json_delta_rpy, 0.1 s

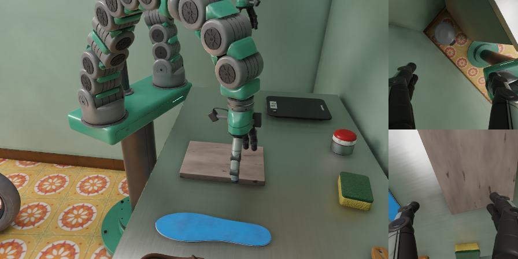R 698 -332 971, 10 3 -99, -17 99 1, 126, tips 0 -72 145, 12 73 146, -12 71 146. L 332 433 1119, 0 0 -100, -36 -93 0, 126, tips 0 75 145, 12 -74 147, -12 -74 147. Camera 932 -916 1421, -47 72 -50, 84 54 -1

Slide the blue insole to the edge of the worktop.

{"right": {"position": {"x": 17.7, "y": -8.1, "z": 0.3}, "rotation": {"roll": 0.8, "pitch": -1.4, "yaw": -3.5}, "grip": 0.92, "index": {"index_x": 0.0, "index_y": -5.1, "index_z": -0.6}, "middle": {"middle_x": 0.0, "middle_y": -7.3, "middle_z": -0.5}}}
